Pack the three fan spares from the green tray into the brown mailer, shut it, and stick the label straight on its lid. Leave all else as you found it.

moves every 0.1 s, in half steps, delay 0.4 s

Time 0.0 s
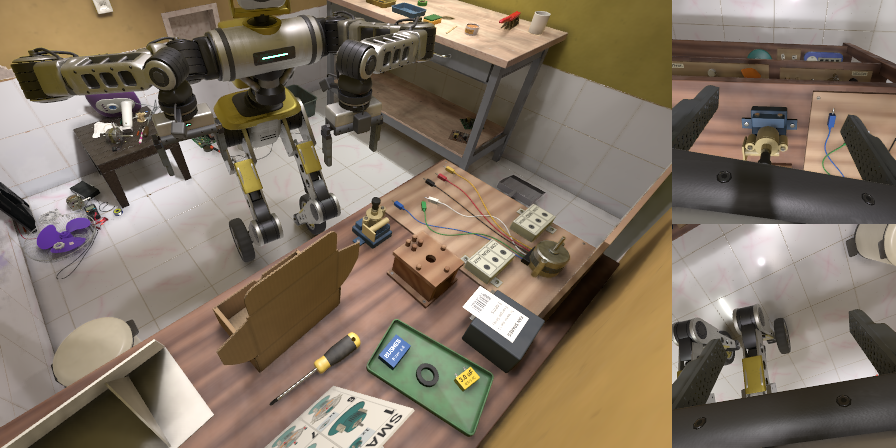C547 R424626413500600500412500452110e354583427 L510624420500600500588500548110e550581478

hold
L500490502492500499500
L497474506480502496500
L497464510472502495500
L497466508470502494500
L499468506470502494500
L499468506472502495500
L499466506472502495500
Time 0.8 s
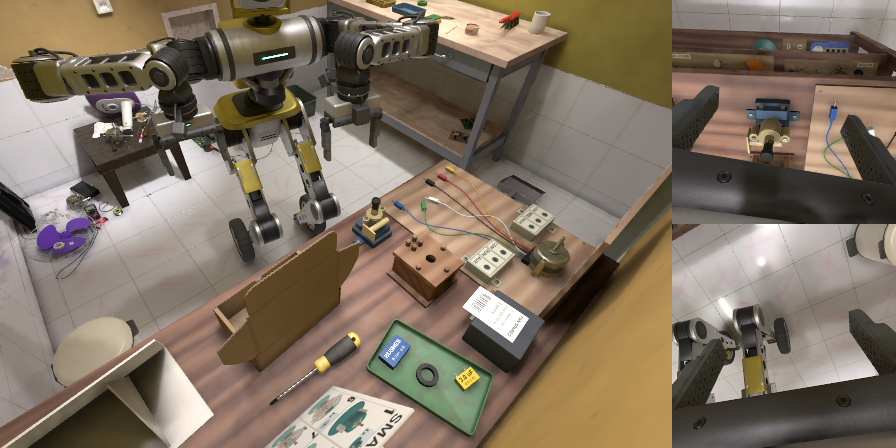C547 R424626413500600500412500452110e354583427 L510620420502599490588503547110e552579480

L497462506472502495500
L499470506480502496500
hold
hold
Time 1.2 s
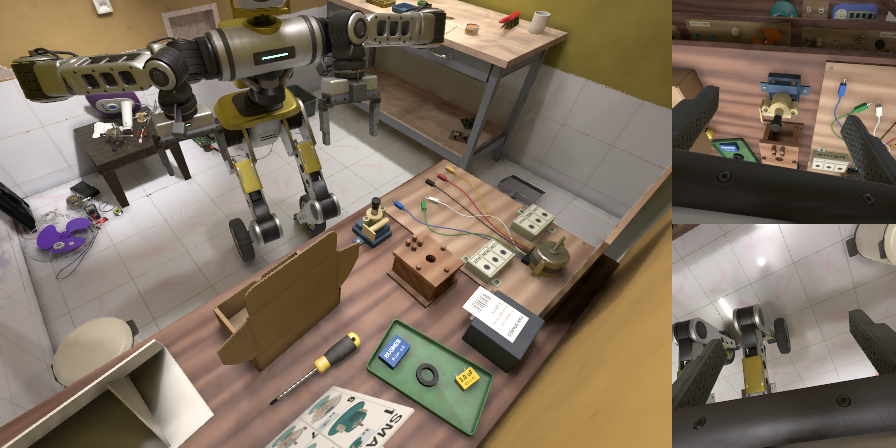C547 R424626413500600500412500452110e354583427 L510613422505595471589509545110e557576487

L500502500500500500500
hold
L500500500 B501500499
B508500492
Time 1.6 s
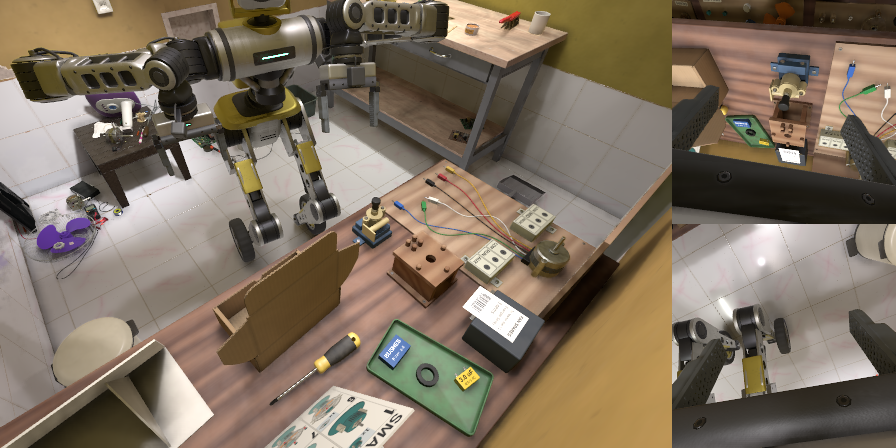C547 R424626413500600500412500452110e354583427 L510608423508590457590512542110e560574491

B521500481
B534499469
R500502498 B545498459
L498502498 B554498451
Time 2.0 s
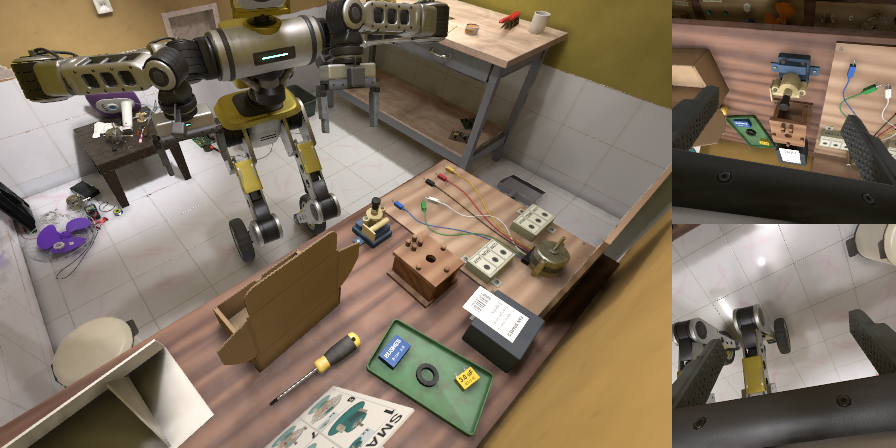C547 R423626413500600500412500452110e354583427 L509608422508590457590512542110e560574491

B559497447
B560497446
R498500500 B557497447
B552498451
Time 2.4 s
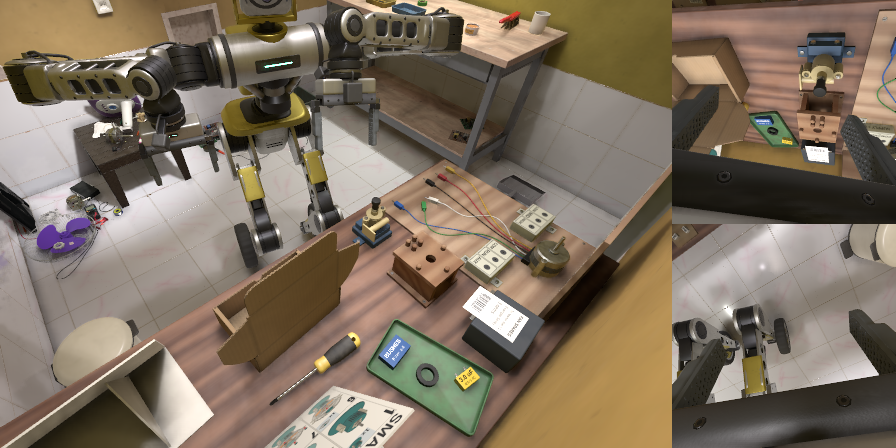C547 R420626404500600500408500460110e352583424 L507607406504590456593512534110e563574469

B544498459
L500498502 B533499470
B520499482
B507500493
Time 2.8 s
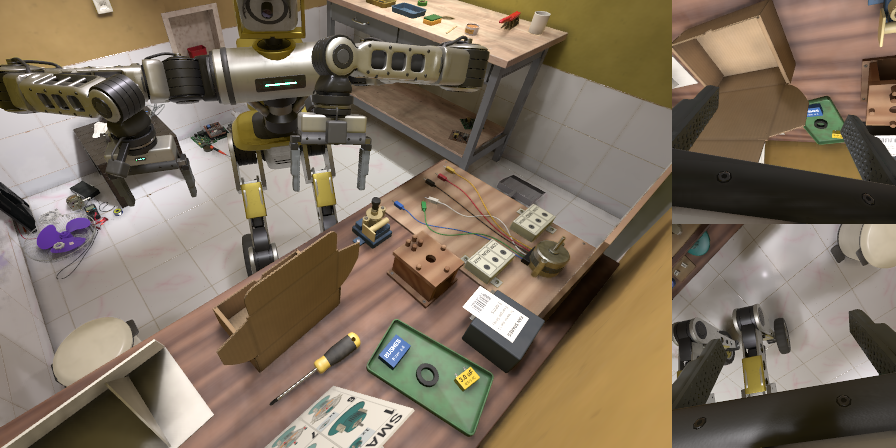C547 R411626384500600500403500478110e348583417 L497608369496590457598512516110e564574426

L502498502
hold
R502500498
hold
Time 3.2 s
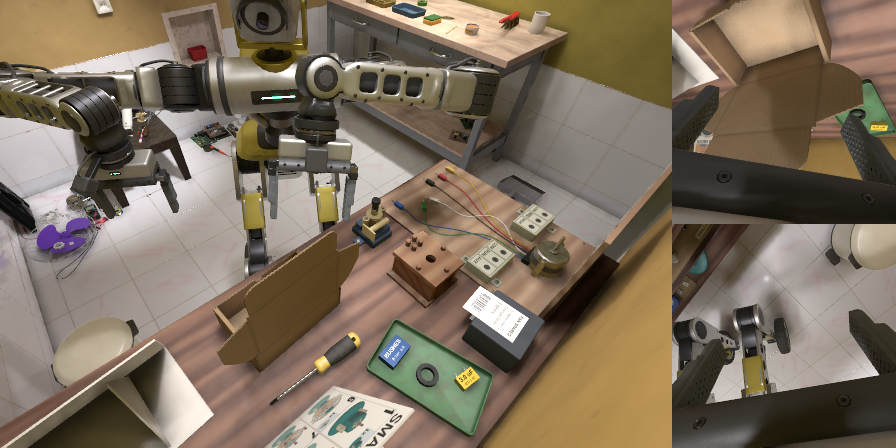C547 R406626375500600500401500486110e346583413 L490608354492590457599512508110e561574401

R500500500
hold
hold
L524480483500498500500
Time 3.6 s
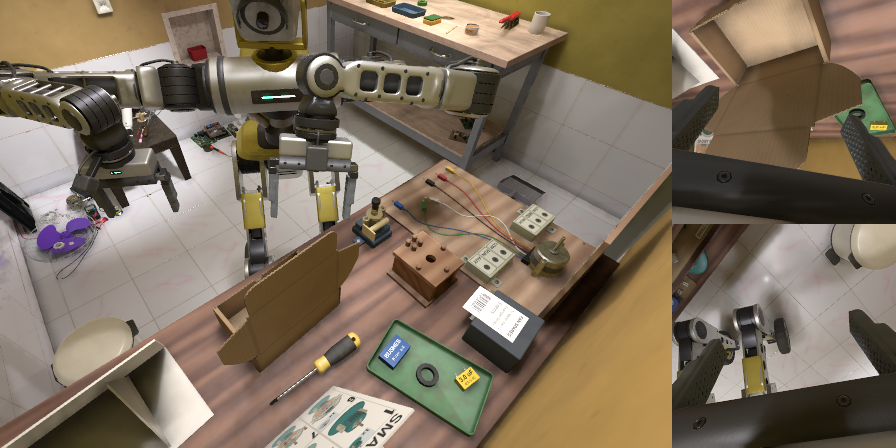C547 R406626376500600500401500485110e346583413 L490608355492590457599512508110e561574402

L549458464500494500496
L564448456500492500500
L569450450500490498489
L577466445500488498500
L579488445502486498489
L579518447502484498500
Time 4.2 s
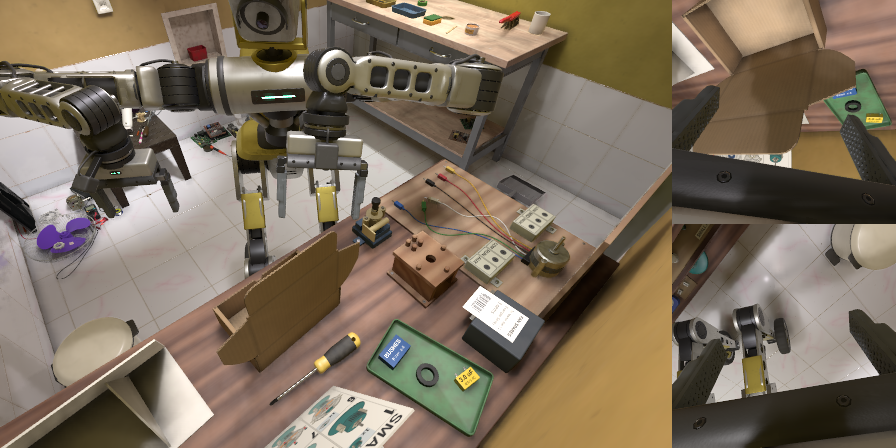C547 R406626376500600500401500486110e346583413 L496603351493590457599512510106e563573403

L575544451500486498489
L568562454500486496500
L562570457500484496488
L559574461500484496500
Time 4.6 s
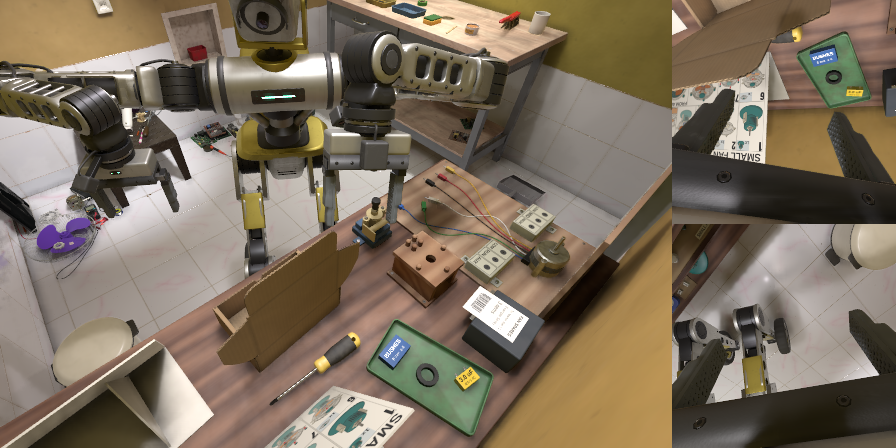C547 R406626376500600500401500486110e346583413 L510596341497590457598512518084e565572405

L559576463502484496490
L557574461502484496500
L557574461501486494500
L559574461501486494500
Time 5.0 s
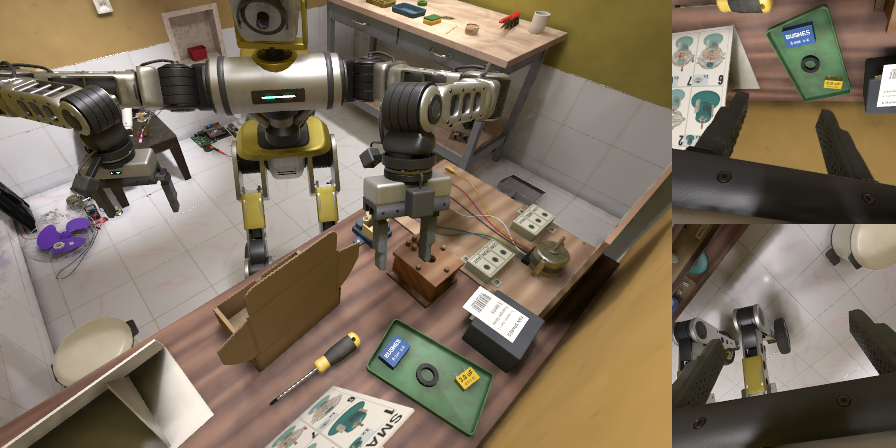C547 R406626376500600500401500486110e346583413 L526606330504591459595509529061e569579405

L560572459502486496500
L560570459502486496500
L558570459501488494500
L551572462500490496500
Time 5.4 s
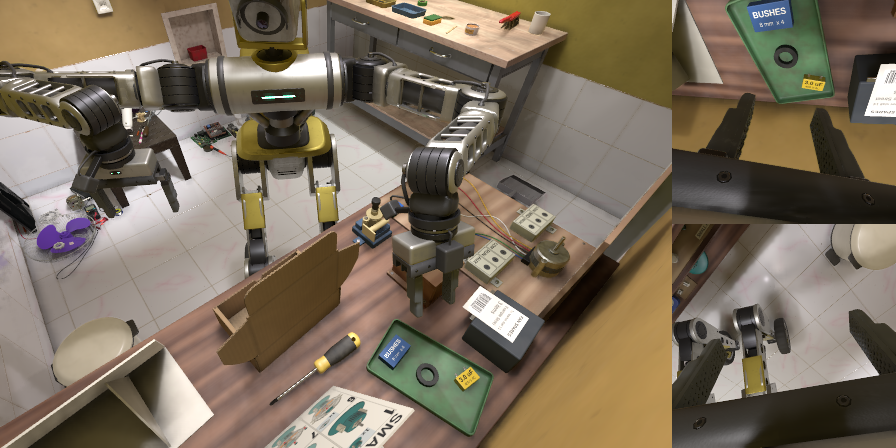C547 R406626376500600500401500486110e346583413 L539623321511591461591506540051e569586404

L542568467500494496500
L525540481500496498500
L507512493
L500498498498500500500
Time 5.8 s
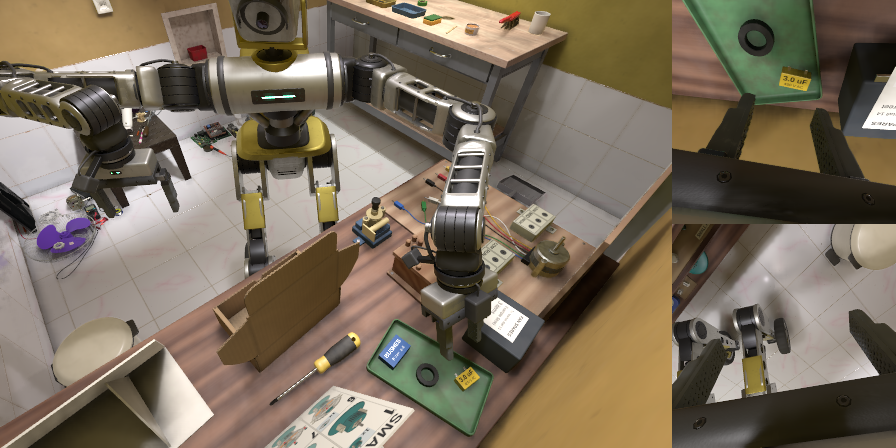C547 R406626376500600500401500486110e346583413 L554641311520592465586501551051e564593400

hold
hold
L499520492498510500497
L500540484496518498500
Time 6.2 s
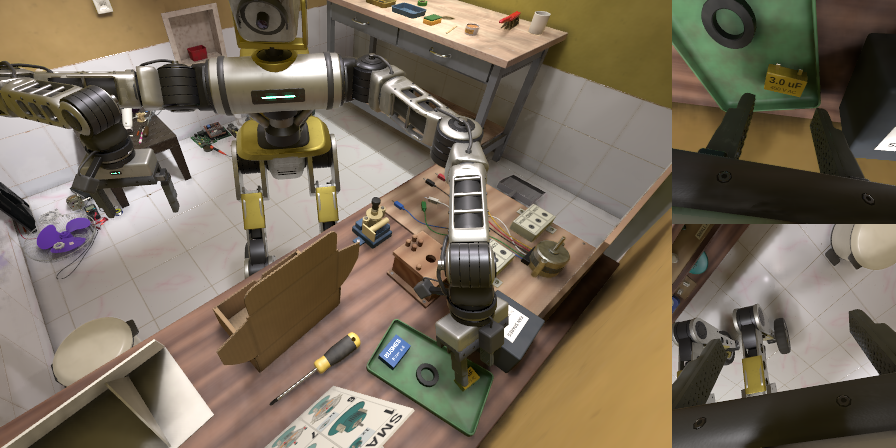C547 R406626376500600500401500486110e346583413 L560651307522591466584500554051e559598396

L499542490498514498497
L500528496500504500497
L500516500500500500497
L500508500500500500497
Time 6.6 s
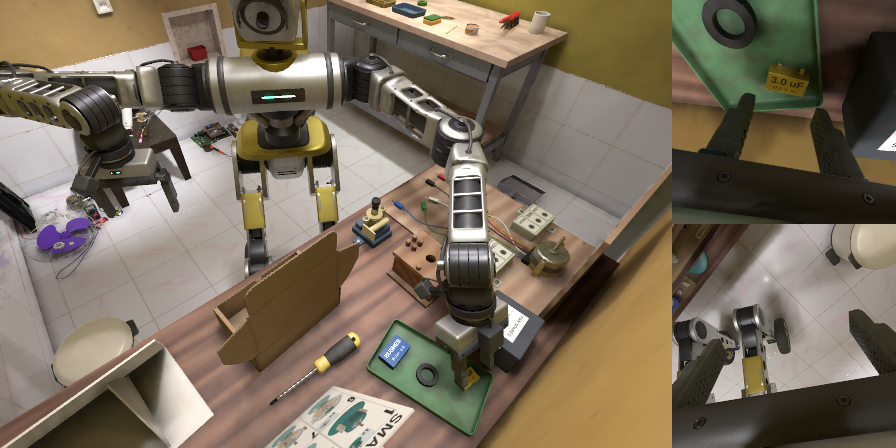C547 R406626376500600500401500486110e346583413 L560652306521591464586500551049e560598397

L500504500500500500497
L500500500500500500497
L500500500500500500497
L500500500500500500497
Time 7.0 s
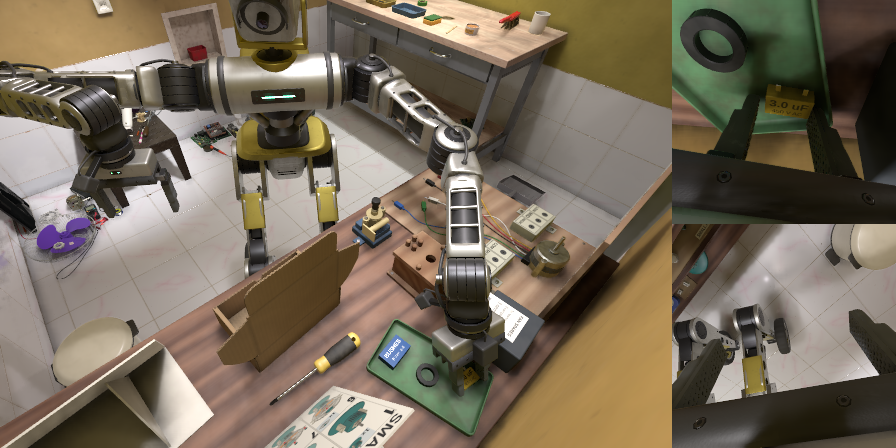C547 R406626376500600500401500486110e346583413 L560659304520591462589500546043e558602396

L498496500
L492470503500498502500
L485440504
L472418511500498502500
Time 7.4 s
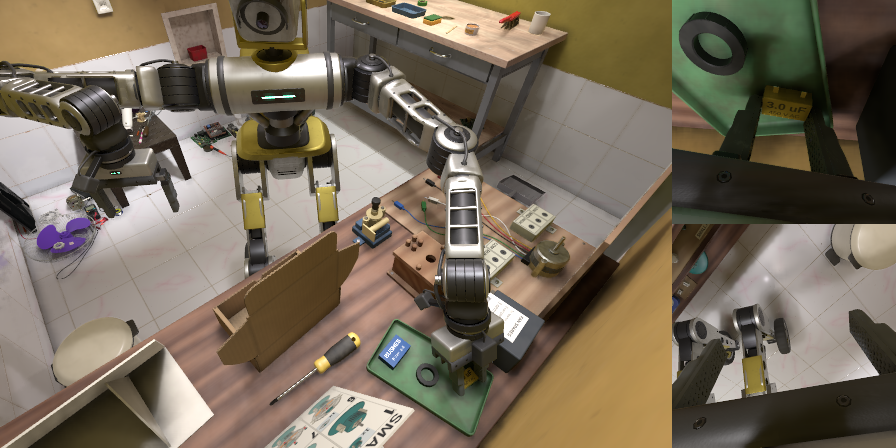C547 R406626376500600500401500486110e346583413 L560659304520591462589500546038e558602396

L458410515500496502500
L451408518500494504500
L447412522501496504500
L445416523502496502500
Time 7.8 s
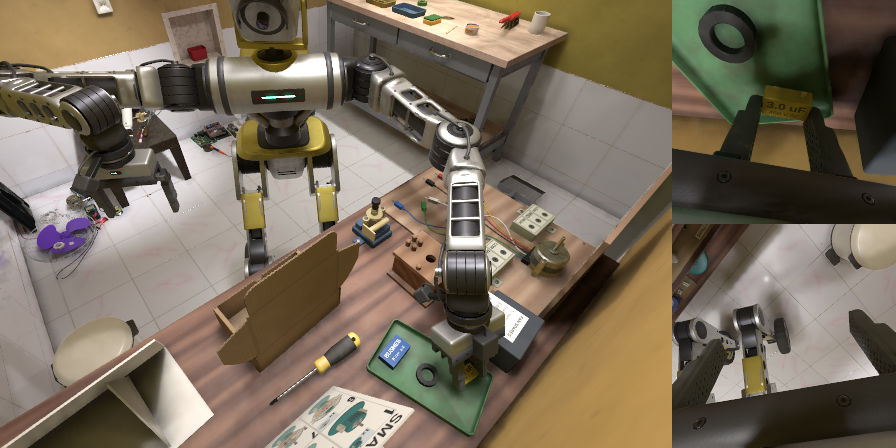C547 R406626376500600500401500486110e346583413 L559655305519591463588500547038e559599397

L438418525500494502500
L436420526500494504500
L434422528501496504500
L432426528502496502500
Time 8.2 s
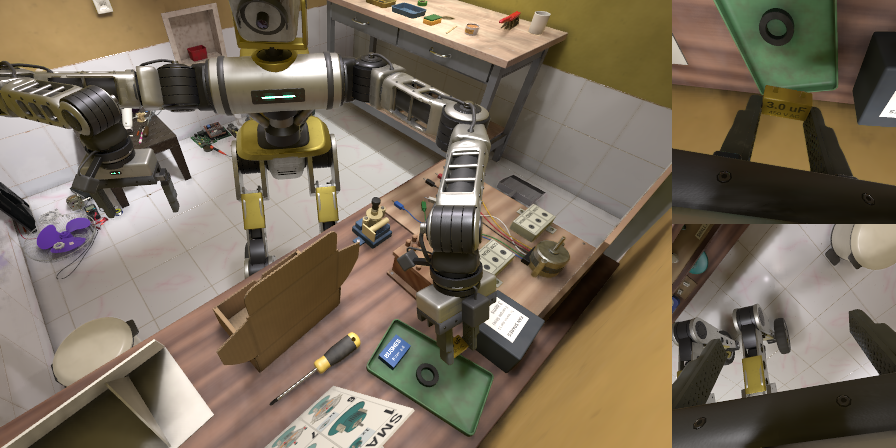C547 R406626376500600500401500486110e346583413 L548633309518591463587503550038e561589398

L430428530500494502500
L428432531500494502500
L425434533502494502500
L421440533502494500500
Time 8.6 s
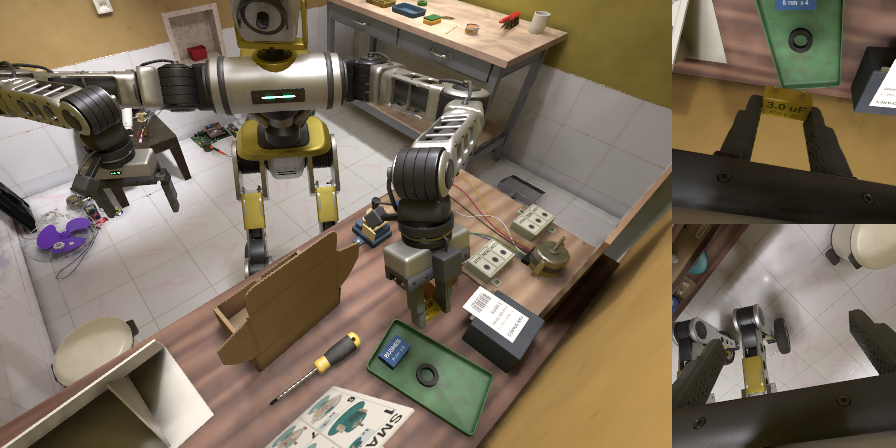C547 R406626376500600500401500486110e346583413 L534615315518592464585505553038e557580397

L417446532500496500500
L413456534500496500500
L409468535500494500500
L405490535502494500500e439468502
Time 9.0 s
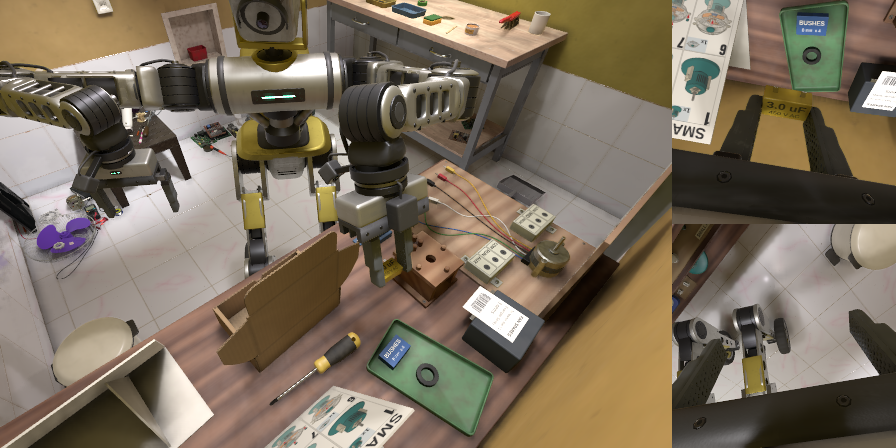C547 R406626376500600500401500486110e346583413 L518599322518592465582506557038e549572396

L408516529502494498500e441478503
L423548521500494498500
L438576512500494498500
L455590504500496498500
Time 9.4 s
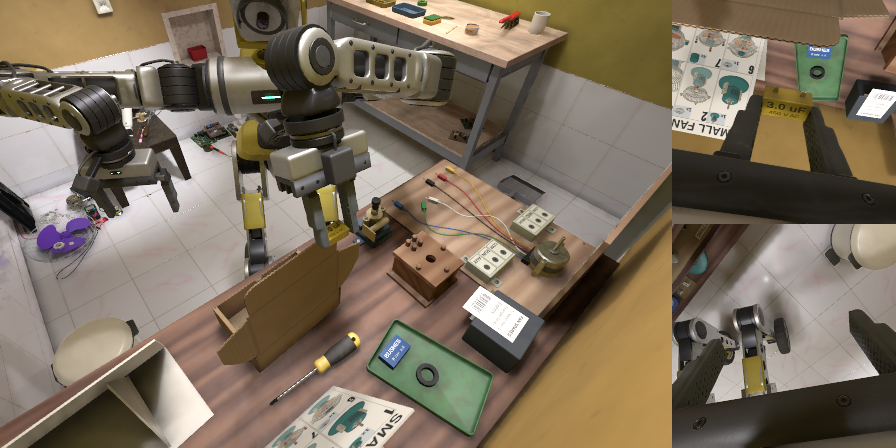C547 R406626376500600500401500486110e346583413 L499589330520592466580505560038e536565395

L468598498500496498500
L483602494500496498500
L491604493500496498500
L495604491500496498500
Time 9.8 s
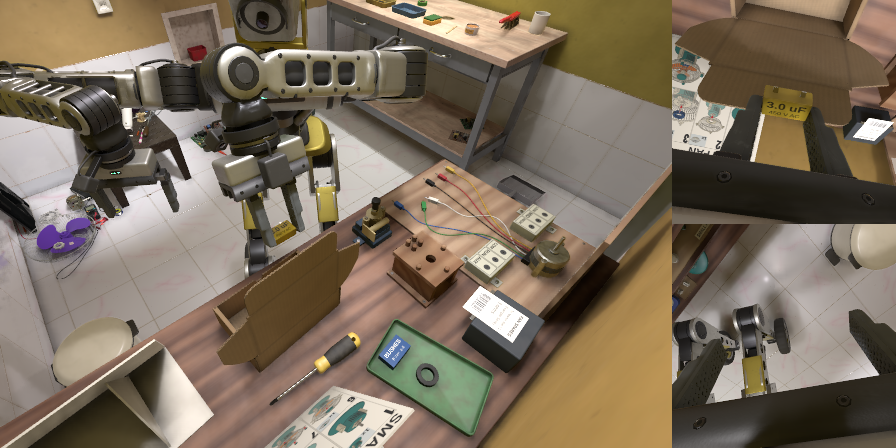C547 R406626376500600500401500486110e346583413 L481599335523592467577504564038e526565393

L499604490500496496500
L501604490500496496500
L503602490500496498500
L505590493e493558491
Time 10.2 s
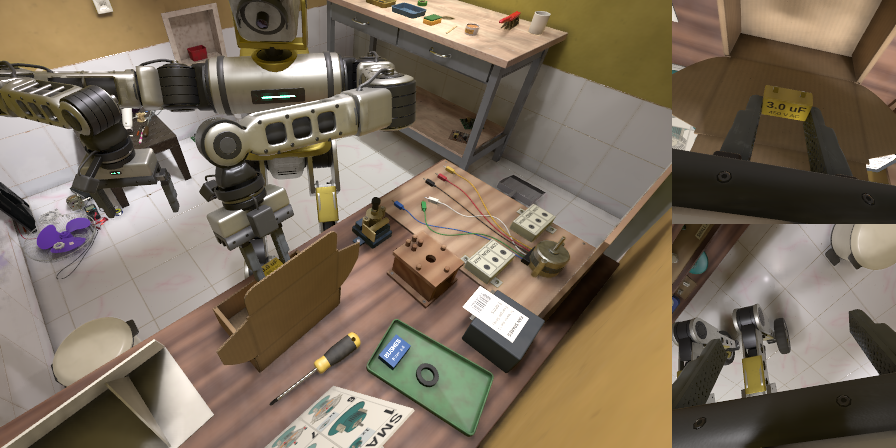C547 R406626376500600500401500486110e346583413 L476621334526591468575502566038e523575390

L503576494498498500500
L502558496
L502542498500500500507
L500522500
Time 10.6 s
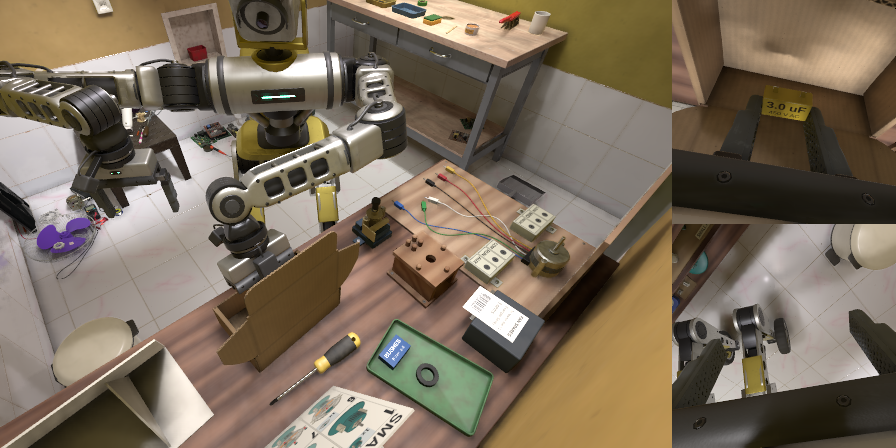C547 R406626376500600500401500486110e346583413 L476645331529591470573500569038e521587387

L500508500
hold
hold
L500500500
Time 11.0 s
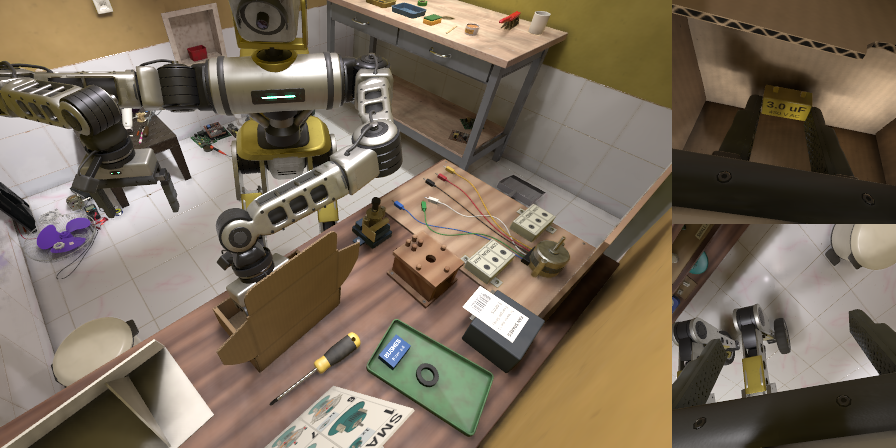C547 R406626376500600500401500486110e346583413 L477658331529591469572500570039e520595386

hold
L500494500
L500460502
L500424504
L499404510
L498396514502500502500
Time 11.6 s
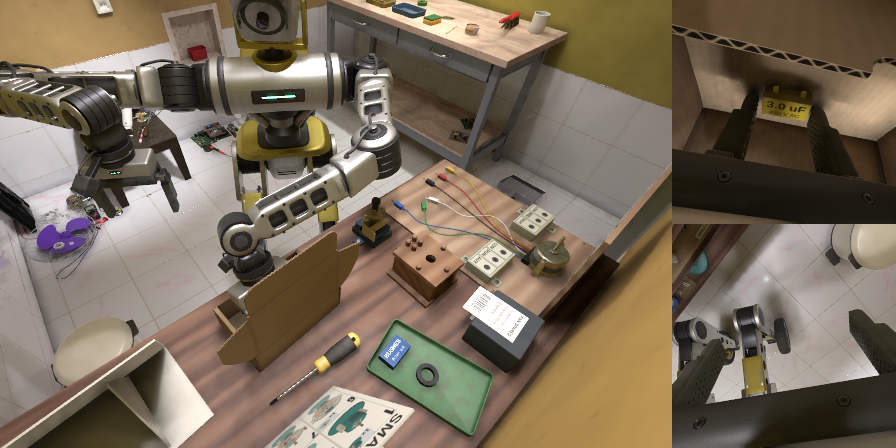C547 R406626376500600500401500486110e346583413 L477660331529591470572500569045e520596386

L498394514503500506500
L502394514505498511500
L506394517505498511500
L510396515505500511500
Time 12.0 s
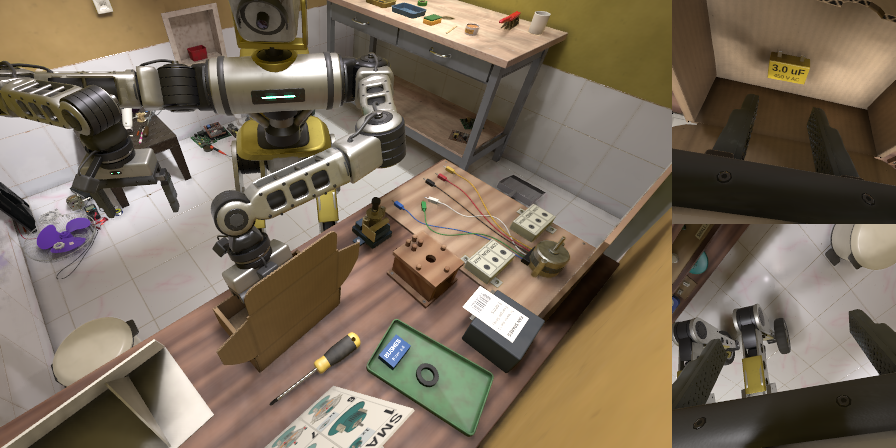C547 R406626376500600500401500486110e346583413 L477645332529591469572500569045e521588387

L519398512506500513500
L527400507506498513504
L542406501507498511500
L557418495507500511505e528458522
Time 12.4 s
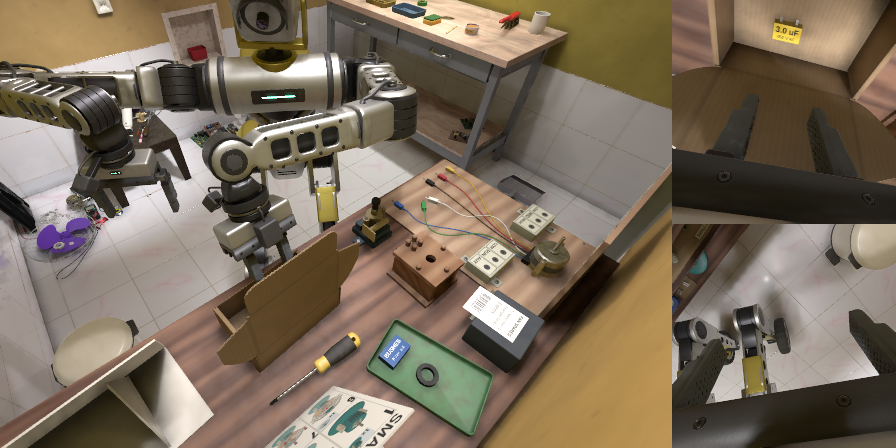C547 R406626376500600500401500486110e346583413 L477621335523593472571503570045e525576389

L577448483507498511500e538472519
L590480475507498509505
L591516467509498509500
L585544464509498507505
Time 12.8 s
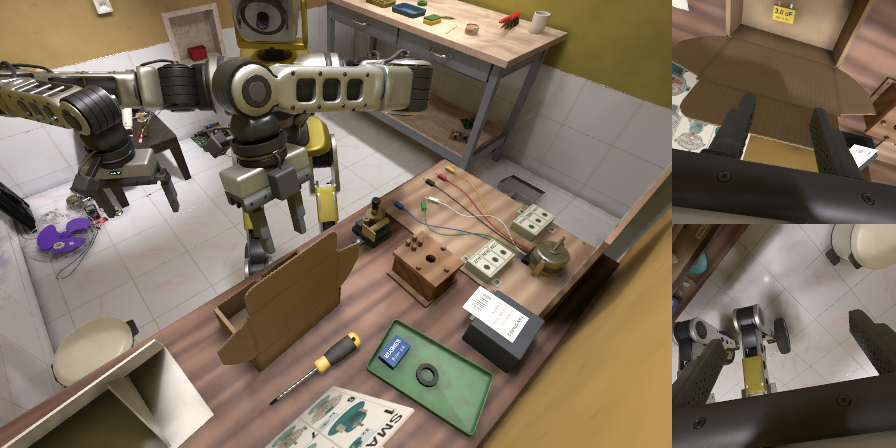C547 R406626376500600500401500486110e346583413 L483599337514596477571507571049e530567393

L577564465509498505500
L568576468509498505504
L558584471509500505500
L552590474508500503505
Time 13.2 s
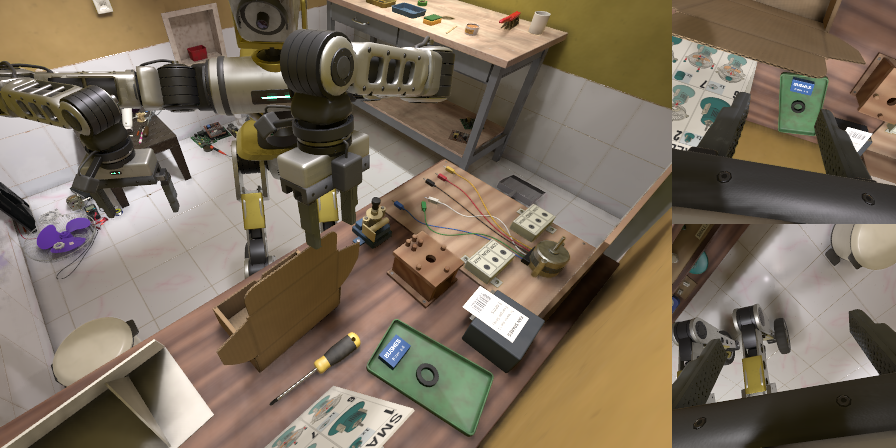C547 R406626376500600500401500486110e346583413 L502594332506598482569508572059e539565395

L545596477508498501500
L539598481508496501500
L530600484508498503500
L524602487508498503500
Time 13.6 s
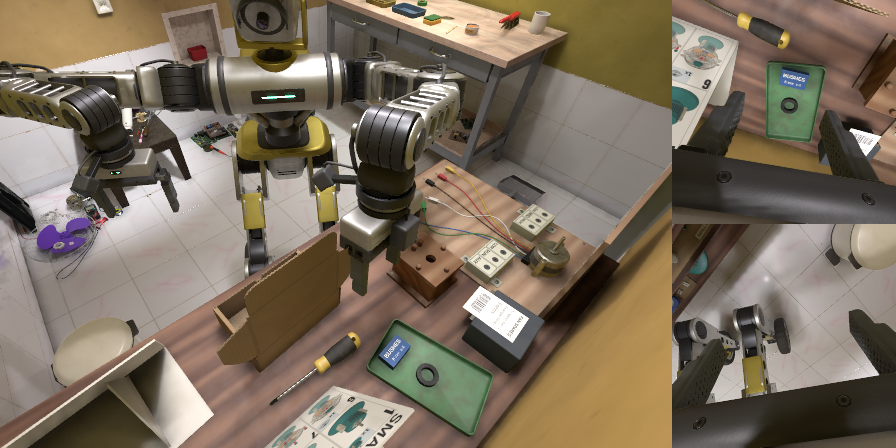C547 R406626376500600500401500486110e346583413 L517610325502599490568506573068e545575393

L517602490506498501500
L511592495
L504556499
L502516498500500500500
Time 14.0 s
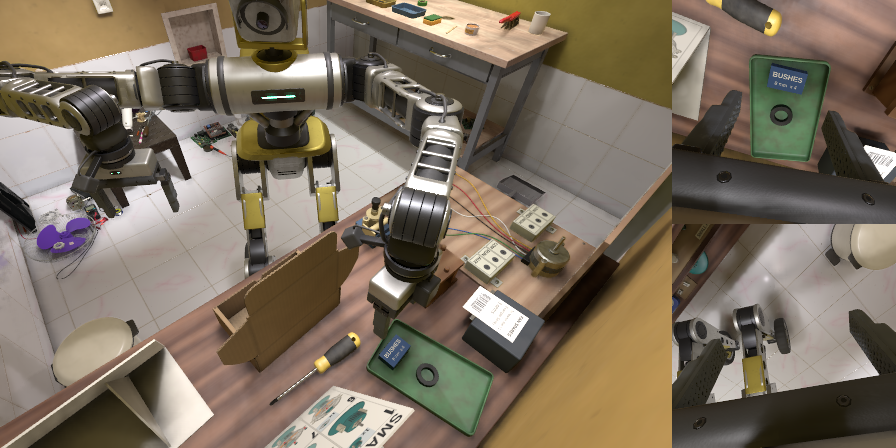C547 R406626376500600500401500486110e346583413 L525629321501600496567502574073e545586391

hold
L498498500
hold
hold
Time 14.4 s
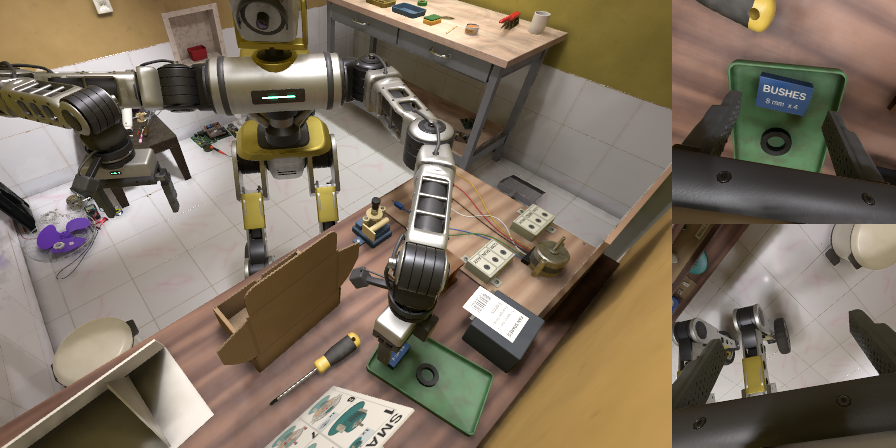C547 R406626376500600500401500486110e346583413 L529650319500600499567500575073e544595390

L502516500500500500497
L502534498502500500496
L502538498502502500500
L500530500500502500497
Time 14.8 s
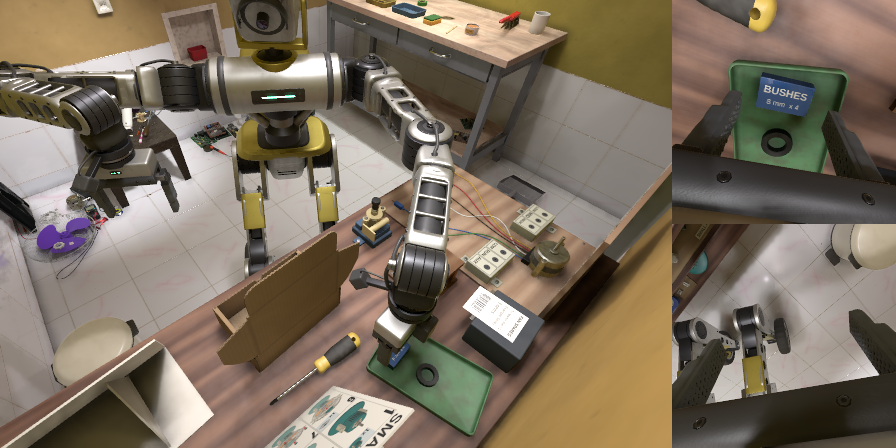C547 R406626376500600500401500486110e346583413 L529650319500600500567500575073e543595390

L502524500
L500520500500500500497
L498512500
L500504500500500500497
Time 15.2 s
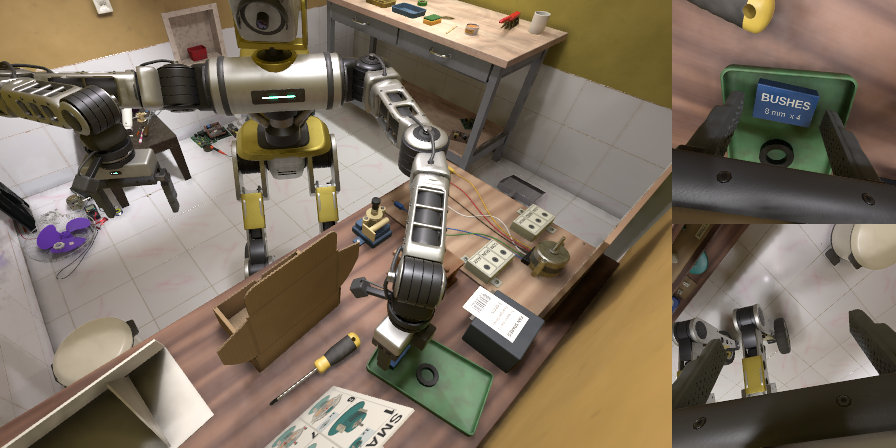C547 R406626376500600500401500486110e346583413 L529657319500600500567500574066e542598389

hold
L500502500500500500497
hold
L500500500500500500497
